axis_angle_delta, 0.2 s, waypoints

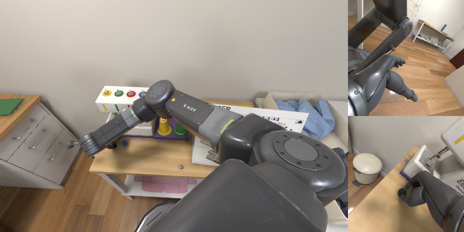R 521 -12 785, 0 0 -100, 84 -54 0, 4, tips 15 33 124, 16 61 126, 7 43 70, -10 40 62, -21 40 56. L -82 335 539, -77 44 -47, 51 86 -3, 96, tips 15 12 123, 21 -106 124, 4 -106 125, -13 -107 122, -28 -104 102. Base. Head -37 49. Camera 61 -46 1418, 51 -40 -76, -61 -80 1

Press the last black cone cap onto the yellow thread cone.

right position: 0.0 -0.1 4.5; gripper: 0.0; thumb: 0.2 1.8 -0.6; index: 0.3 -1.9 -0.7; middle: 0.0 0.0 -0.2; ring: 0.0 0.0 -0.3; little: 0.1 0.1 -0.1
left position: 0.0 0.0 0.0; rotation: 0.84 -0.55 -0.02 0.1
base: 0.0 0.0 0.0
